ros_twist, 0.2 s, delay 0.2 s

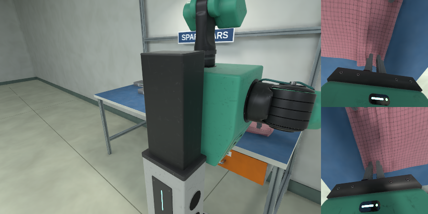R 546 -88 841, 5 0 -100, 100 2 5, 11. L 540 52 840, 4 0 -100, -100 -3 -4, 11. Base. Camera -488 -314 1332, 67 65 -36, 69 -73 -5

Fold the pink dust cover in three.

right_twist: {linear: {x: 0.001, y: -0.002, z: -0.039}, angular: {x: 0.00, y: 0.00, z: 0.00}}
right_gripper: {position: 0.007}
left_twist: {linear: {x: 0.003, y: -0.001, z: -0.038}, angular: {x: 0.00, y: 0.00, z: 0.00}}
left_gripper: {position: 0.007}
cmd_vel: {linear: {x: 0.000, y: 0.000}, angular: {z: 0.00}}
